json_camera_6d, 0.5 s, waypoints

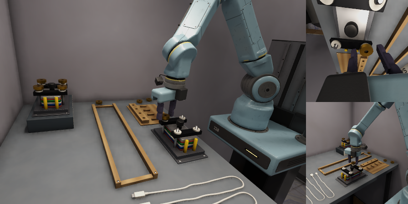R 56 36 587, -11 93 35, -74 16 -65, 43. Camera 318, 11 -93 -34
{"arm": {"position": [0.056, 0.036, 0.587], "rotation": [0.665, 0.330, -0.671, -0.739, 0.159, -0.654], "gripper": 0.043}}

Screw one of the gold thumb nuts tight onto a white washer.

{"arm": {"position": [0.041, 0.034, 0.589], "rotation": [0.993, 0.121, -0.015, -0.056, 0.342, -0.938], "gripper": 0.043}}
